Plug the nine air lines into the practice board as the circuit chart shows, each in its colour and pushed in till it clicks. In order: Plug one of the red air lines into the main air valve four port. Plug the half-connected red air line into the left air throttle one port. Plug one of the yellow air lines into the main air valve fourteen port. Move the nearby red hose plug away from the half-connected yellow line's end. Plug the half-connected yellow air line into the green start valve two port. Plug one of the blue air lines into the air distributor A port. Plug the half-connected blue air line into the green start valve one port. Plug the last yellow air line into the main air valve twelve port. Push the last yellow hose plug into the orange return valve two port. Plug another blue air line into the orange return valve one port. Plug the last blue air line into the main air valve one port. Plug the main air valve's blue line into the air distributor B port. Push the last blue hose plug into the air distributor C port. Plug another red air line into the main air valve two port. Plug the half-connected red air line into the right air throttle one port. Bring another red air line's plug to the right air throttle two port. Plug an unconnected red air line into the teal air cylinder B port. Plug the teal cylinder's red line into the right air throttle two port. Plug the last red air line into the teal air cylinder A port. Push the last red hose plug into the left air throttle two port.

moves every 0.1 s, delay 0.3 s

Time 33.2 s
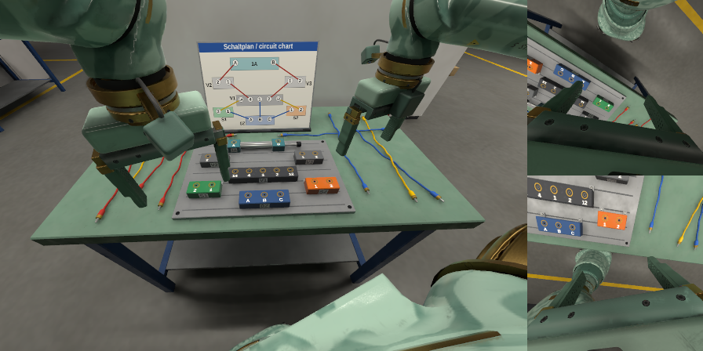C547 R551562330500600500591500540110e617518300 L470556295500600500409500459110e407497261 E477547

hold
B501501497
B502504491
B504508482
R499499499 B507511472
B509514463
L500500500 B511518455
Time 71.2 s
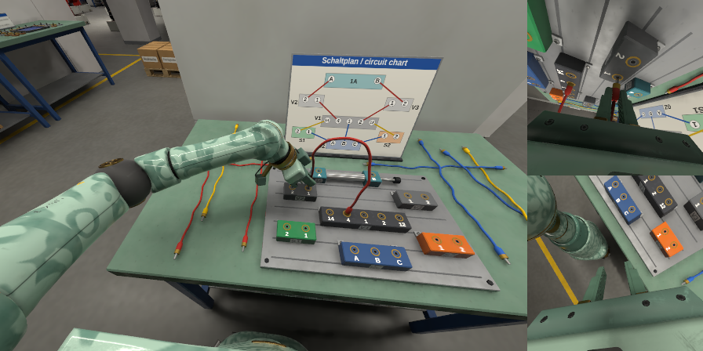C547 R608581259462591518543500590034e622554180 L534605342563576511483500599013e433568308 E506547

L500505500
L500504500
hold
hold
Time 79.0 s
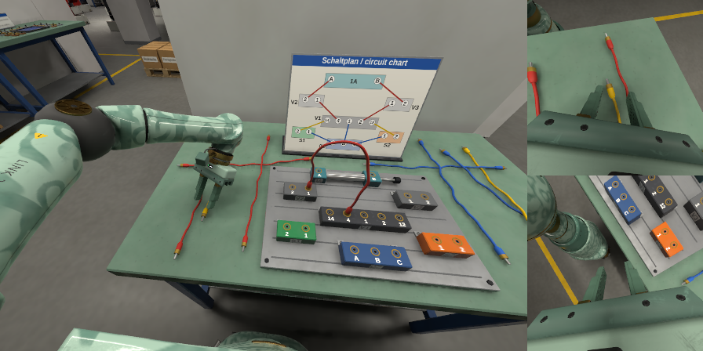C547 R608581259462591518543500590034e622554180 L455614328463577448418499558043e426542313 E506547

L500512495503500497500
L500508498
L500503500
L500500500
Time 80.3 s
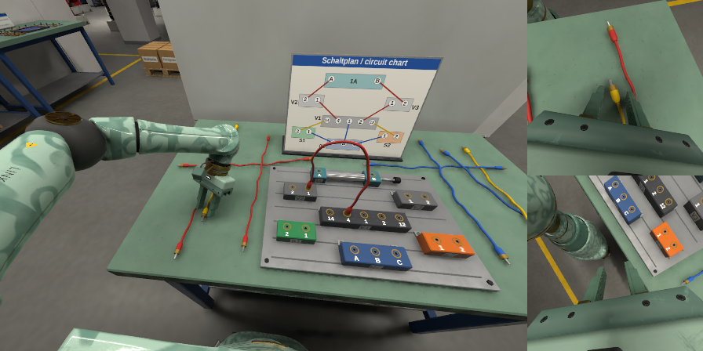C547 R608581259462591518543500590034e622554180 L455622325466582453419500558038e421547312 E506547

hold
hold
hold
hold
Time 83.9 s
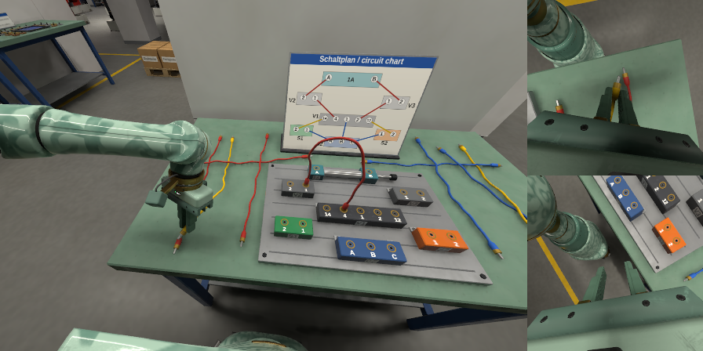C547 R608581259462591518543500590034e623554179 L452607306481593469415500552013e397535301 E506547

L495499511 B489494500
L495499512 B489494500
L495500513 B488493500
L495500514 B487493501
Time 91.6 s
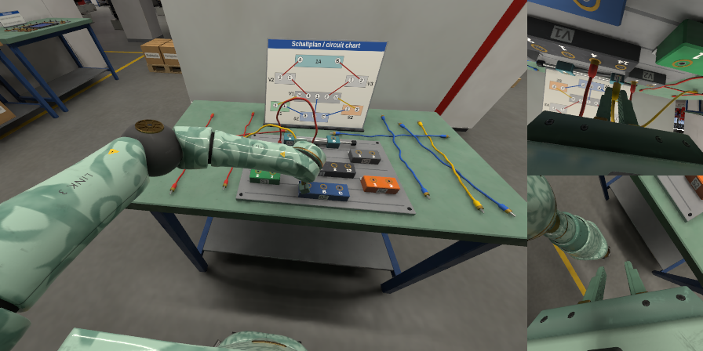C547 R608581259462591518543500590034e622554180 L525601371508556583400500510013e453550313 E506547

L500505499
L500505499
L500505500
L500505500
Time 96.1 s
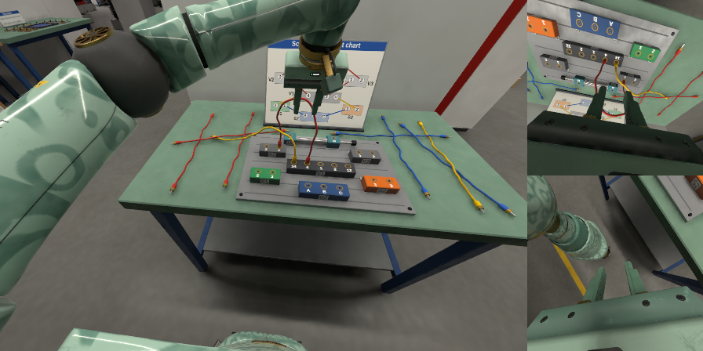C547 R608581259462591518543500590034e622554180 L524554357503597526400500510032e462518309 E506547

hold
L499500500
B501500499
B504502496
B507504493
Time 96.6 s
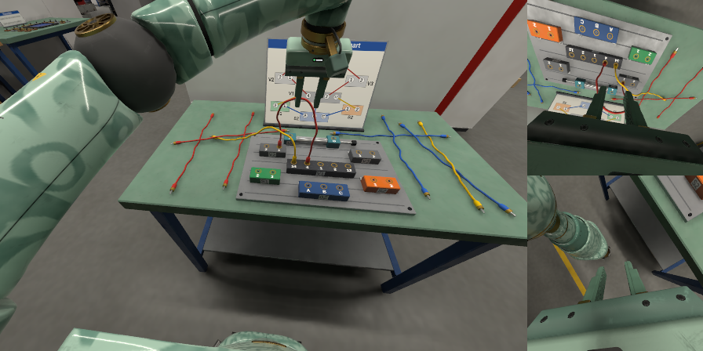C547 R608581259462591518543500590034e622554180 L524553357502597524400500510032e462518309 E506547

B511506489
B515507485
B519508481
B521510478
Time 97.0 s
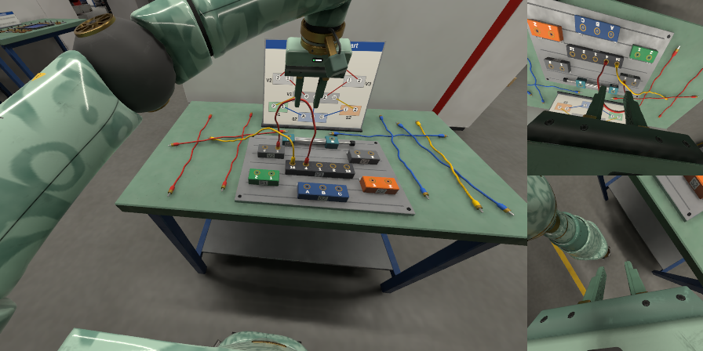C547 R608581259462591518543500590034e622554180 L524553357502597525400500510032e462518309 E506547

B524512476
B526512474
B528513472
B529514470
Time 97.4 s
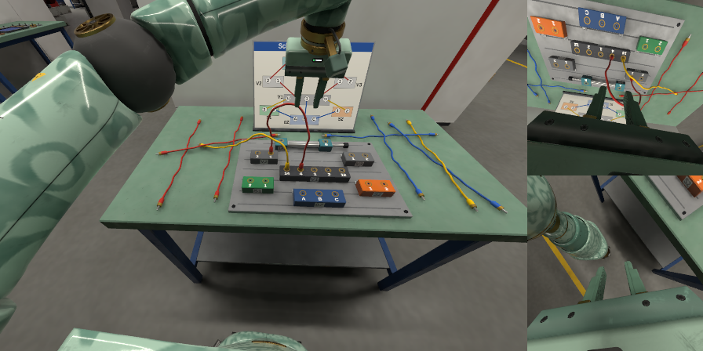C547 R607581259462591518543500590034e622554180 L524553357502597524400500510032e462518309 E506547

B530514469
B530514470
B530513470
B529513471
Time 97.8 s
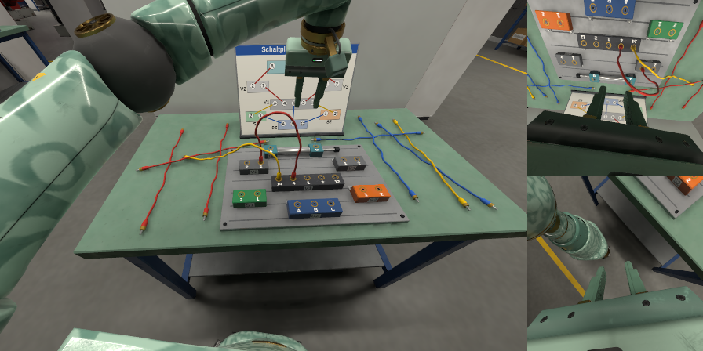C547 R608581259462591518543500590034e622554180 L524553357502597524400500510032e462518309 E506547

B528513472
B526512474
B523511476
B520510479
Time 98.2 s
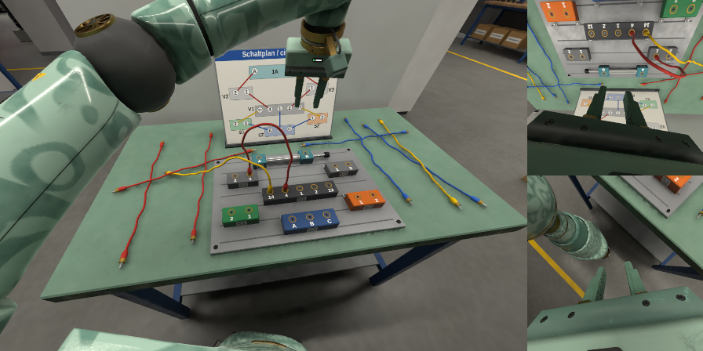C547 R607581259462591518543500590034e622554179 L524553357502597524400500510032e462518309 E506547

B518508482
B514507486
B510505490
B507503493
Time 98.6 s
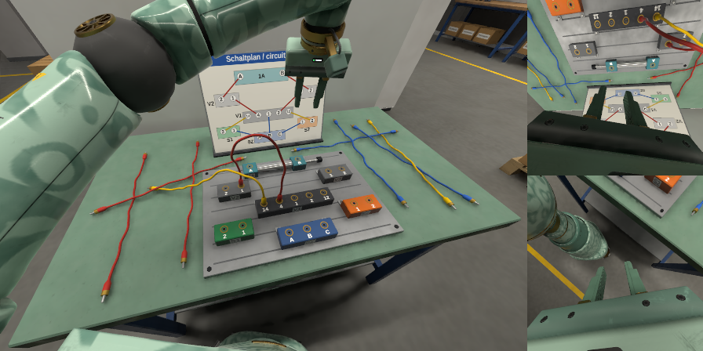C547 R608581259462591518543500590034e622554180 L524553357502597524400500510032e462518309 E506547

hold
hold
hold
hold
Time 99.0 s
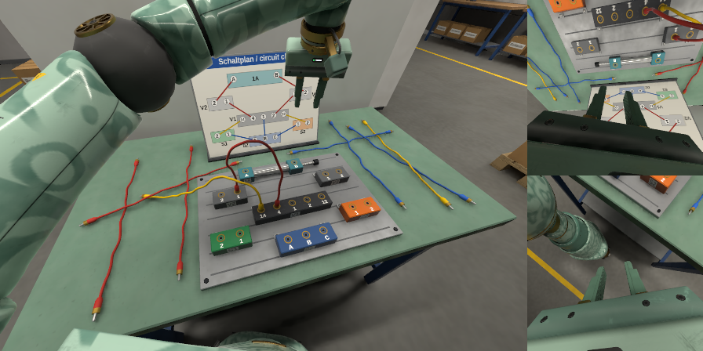C547 R608581259462591518543500590034e622554179 L524553357502597524400500510032e462518309 E506547

hold
hold
hold
L488504497499502500500
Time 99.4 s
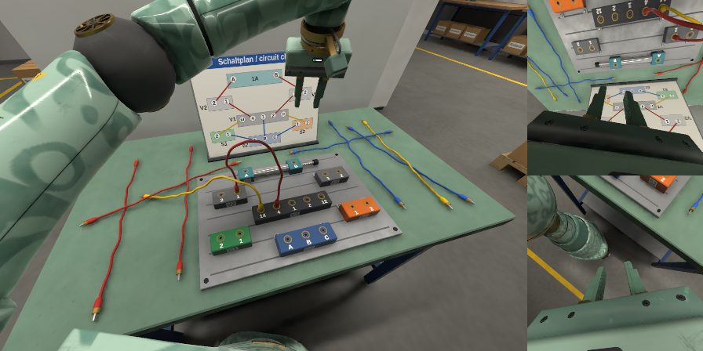C547 R608581259462591518543500590034e622554180 L524553357502597524400500510032e462518309 E506547

L474510494497504500500
L462514492496506501500
L456517490495508501500
L454518489494508501500
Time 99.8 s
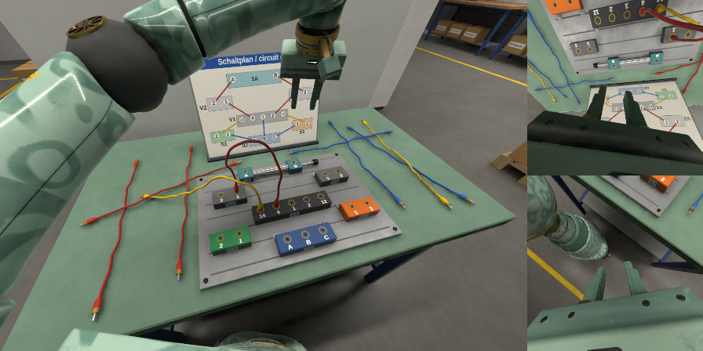C547 R607581259462591518543500590034e622554180 L518555356503597523401500513032e454519311 E506547

L453518488494508501500
L452518488494508502500
L452517488494508502500
L452517488494508502500
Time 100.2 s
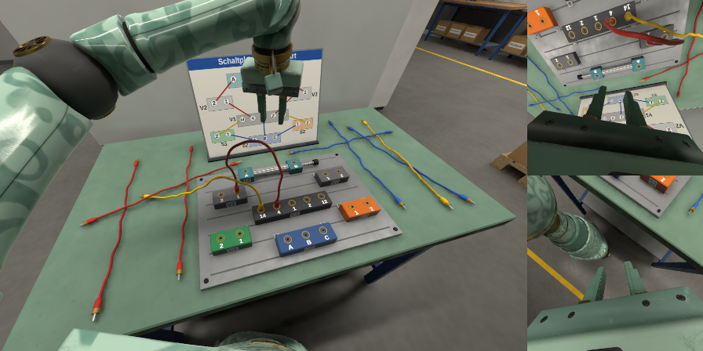C547 R608581259462591518543500590034e622554180 L499563351504599515403500525032e433525313 E506547

L452515488495508502500e459515490
L451515487495508502500
L451514487494509503500
L451513487494509503500
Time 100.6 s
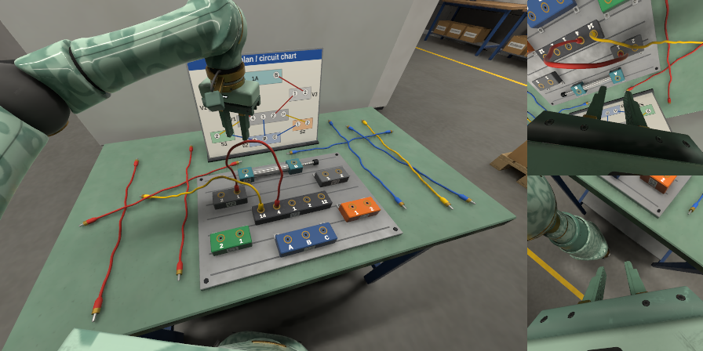C547 R608581259462591518543500590034e622554180 L478570345503600507407500536032e413531310 E506547

L451514486495509503500
L450514486495509503500
L450513487495508503500
L451513487495508503500e472510477
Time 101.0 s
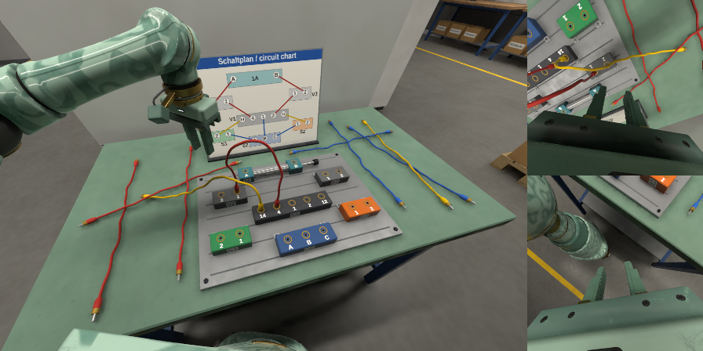C547 R608581259462591518543500590034e622554180 L456576339500600500413500549032e397535302 E506547

L451513487495509504500e474510476
L451513487495509504500
L451514487495509504500
L451515487496509504500
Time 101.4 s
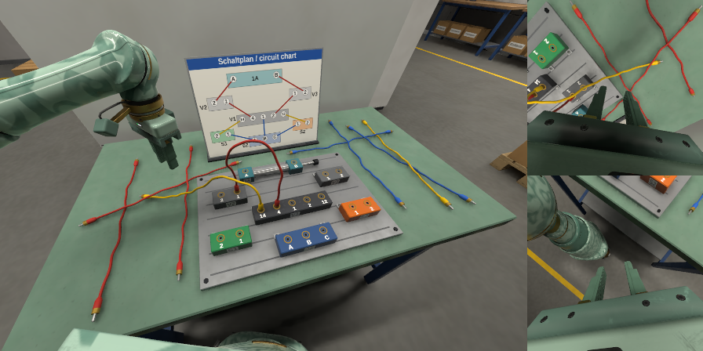C547 R608581259462591518543500590034e622554180 L435582333495600493420500560032e384539291 E506547

L452515487496508504500
L452515487496508504500
L452516488496509504500
L452517488497509505500
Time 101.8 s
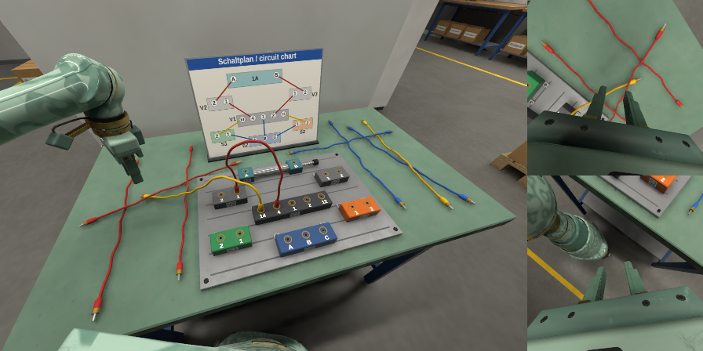C547 R608581259462591518543500590034e622554180 L413589327488598487428500570032e375542279 E506547

L453518487497508505500
L454518487497508504500
L455520488497508504500
L463526491498507504500
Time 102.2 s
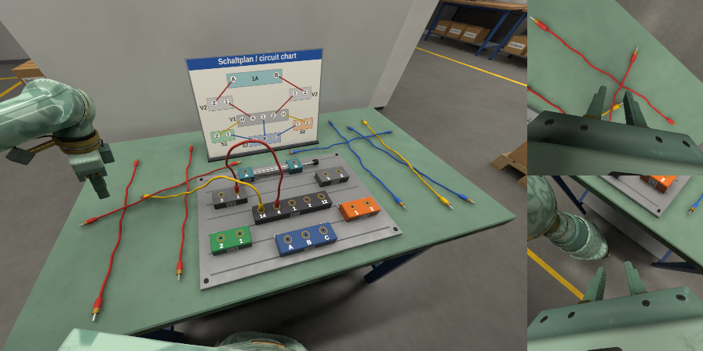C547 R608581259462591518543500590034e622554180 L392597322480597484438500579032e368543268 E506547

L473531493499505503500
L485530496500503502500
L495524499
L500513500
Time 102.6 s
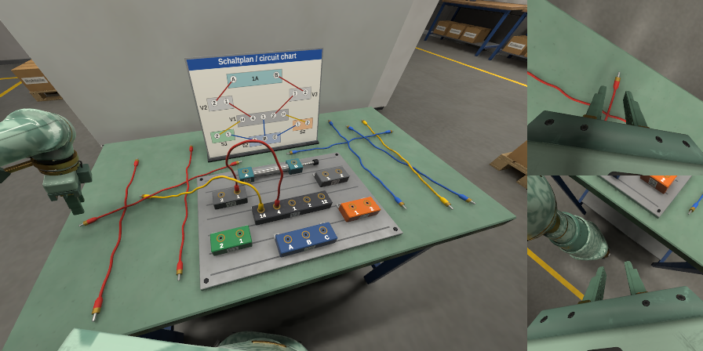C547 R608581259462591518543500590034e623554180 L376608317473595482447501585032e366544260 E506547

hold
hold
hold
hold
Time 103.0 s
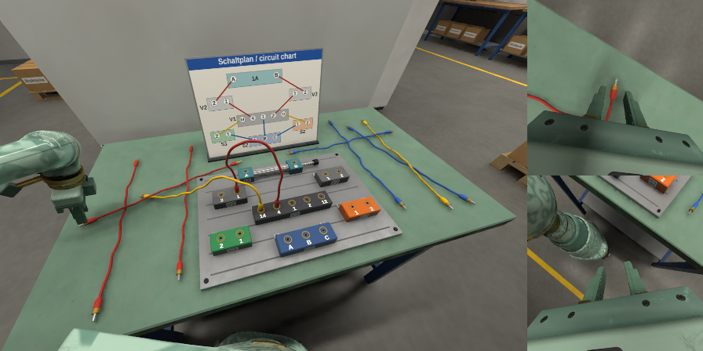C547 R608581259462591518543500590034e622554180 L374615317472595483448500585032e366545261 E506547

L500500500
L500501500
L500503500
L501505500
L501505500
L500505500
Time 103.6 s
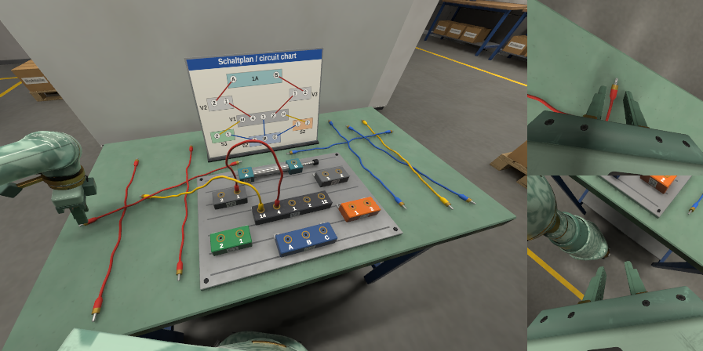C547 R608581259462591518543500590034e622554180 L374616317472595483448500585032e366546261 E506547

L500505499500500499500
L500505499
L499505500
L500505500
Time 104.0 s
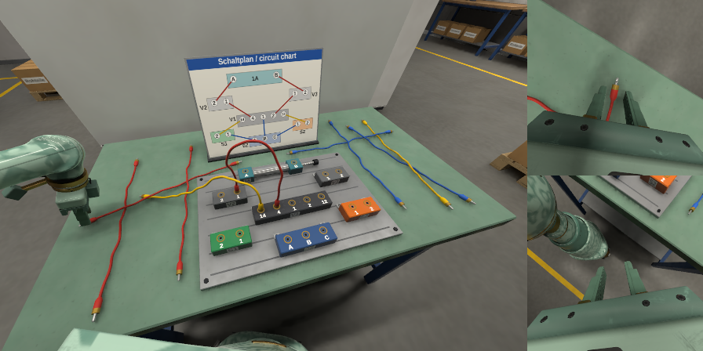C547 R608581259462591518543500590034e622554180 L375618317473595483448500585032e366546261 E506547

L500505500
L500505500
L500505500
L500505500
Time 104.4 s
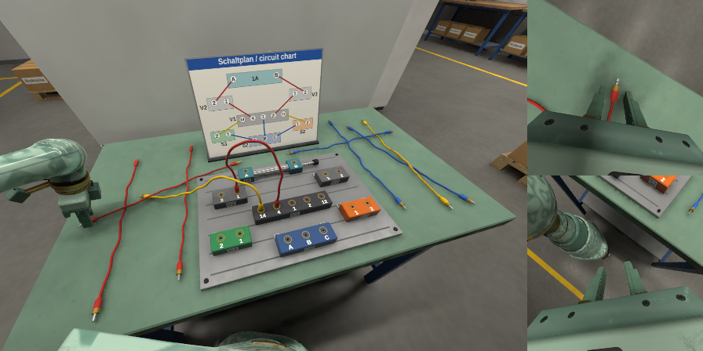C547 R608581259462591518543500590034e622554180 L374620317473595483448501585032e366547261 E506547

L500505499
L500505499
L500500500
hold
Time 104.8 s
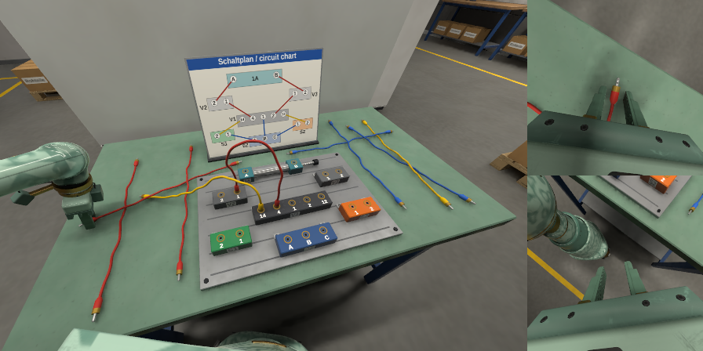C547 R608581259462591518543500590034e622554180 L374622317473595483448500585032e367548262 E506547

hold
hold
hold
hold
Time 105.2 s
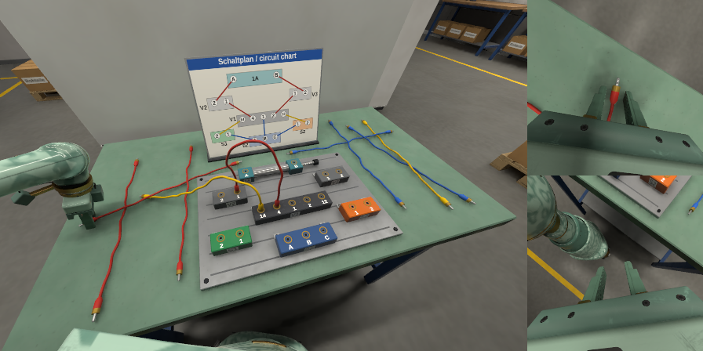C547 R608581259462591518543500590034e622554180 L374622317473595483448500585032e367548262 E506547

L500500499500500500468
hold
hold
hold
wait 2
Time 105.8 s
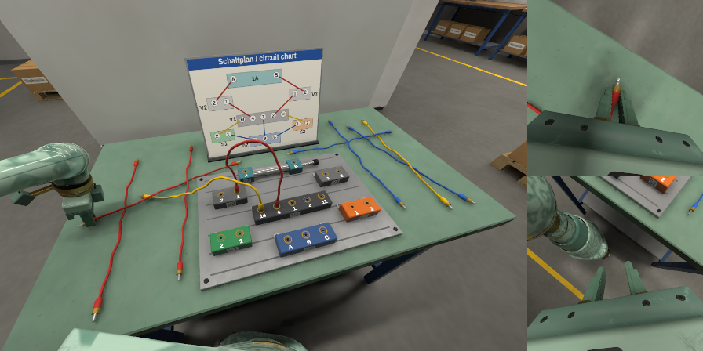C547 R608581259462591518543500590034e622554180 L375622317473595483448500585013e367548262 E506547

hold
hold
L500490500502500498500
L500479501503500496500
